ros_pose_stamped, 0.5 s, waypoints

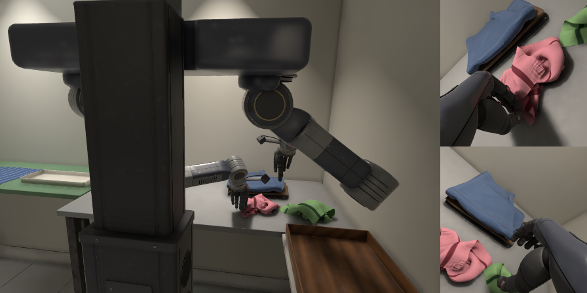R 483 -293 953, 13 0 -99, 99 6 13, 64, tips 15 7 125, 21 86 125, 4 86 125, -13 87 122, -28 89 109. L 437 -157 811, 4 0 -100, -100 9 -4, 3, tips 15 -37 124, 21 -54 125, 4 -57 125, -13 -56 122, -28 -59 109. Base. Camera -490 -191 1259, 97 14 -21, 15 -99 2
right_pose: {position: {x: 0.4825, y: -0.2929, z: 0.9529}, orientation: {x: 0.684, y: 0.727, z: 0.045, w: 0.045}}
right_gripper: {position: 0.0640}
right_thumb: {thumb_x: 0.0147, thumb_y: 0.0070, thumb_z: 0.1246}
right_index: {index_x: 0.0213, index_y: 0.0857, index_z: 0.1253}
right_middle: {middle_x: 0.0038, middle_y: 0.0863, middle_z: 0.1254}
right_ring: {ring_x: -0.0126, ring_y: 0.0865, ring_z: 0.1216}
right_little: {little_x: -0.0278, little_y: 0.0885, little_z: 0.1095}
left_pose: {position: {x: 0.4370, y: -0.1572, z: 0.8108}, orientation: {x: -0.675, y: 0.738, z: -0.013, w: 0.013}}
left_gripper: {position: 0.0029}
left_thumb: {thumb_x: 0.0148, thumb_y: -0.0374, thumb_z: 0.1241}
left_index: {index_x: 0.0206, index_y: -0.0537, index_z: 0.1253}
left_middle: {middle_x: 0.0040, middle_y: -0.0569, middle_z: 0.1255}
left_ring: {ring_x: -0.0128, ring_y: -0.0562, ring_z: 0.1215}
left_little: {little_x: -0.0280, little_y: -0.0590, little_z: 0.1095}
base: {forward: 0.0000, left: 0.0000, turn_left: 0.000}

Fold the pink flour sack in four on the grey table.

right_pose: {position: {x: 0.4824, y: -0.2929, z: 0.9529}, orientation: {x: 0.684, y: 0.727, z: 0.045, w: 0.044}}
right_gripper: {position: 0.0638}
right_thumb: {thumb_x: 0.0146, thumb_y: 0.0069, thumb_z: 0.1245}
right_index: {index_x: 0.0212, index_y: 0.0859, index_z: 0.1253}
right_middle: {middle_x: 0.0038, middle_y: 0.0865, middle_z: 0.1255}
right_ring: {ring_x: -0.0126, ring_y: 0.0866, ring_z: 0.1216}
right_little: {little_x: -0.0279, little_y: 0.0896, little_z: 0.1094}
left_pose: {position: {x: 0.4372, y: -0.1578, z: 0.8268}, orientation: {x: -0.675, y: 0.738, z: -0.013, w: 0.013}}
left_gripper: {position: 0.0279}
left_thumb: {thumb_x: 0.0148, thumb_y: -0.0245, thumb_z: 0.1242}
left_index: {index_x: 0.0208, index_y: -0.0689, index_z: 0.1255}
left_middle: {middle_x: 0.0040, middle_y: -0.0693, middle_z: 0.1254}
left_ring: {ring_x: -0.0128, ring_y: -0.0696, ring_z: 0.1216}
left_little: {little_x: -0.0275, little_y: -0.0721, little_z: 0.1095}
